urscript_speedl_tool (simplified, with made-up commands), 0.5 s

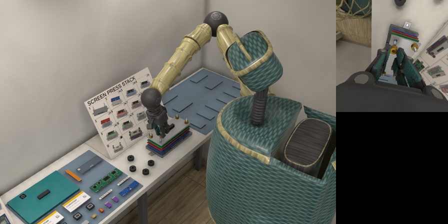R -15 1176 1448, 21 95 23, -75 0 66, 18. Base. Camera 1306, 1 59 81, 100 -1 0

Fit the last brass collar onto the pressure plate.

speedl(in_tool([0.011, 0.002, 0.012, 0.00, 0.00, 0.00]), a=5)
rq_move(238)
set_base([0.000, 0.000, 0.000])
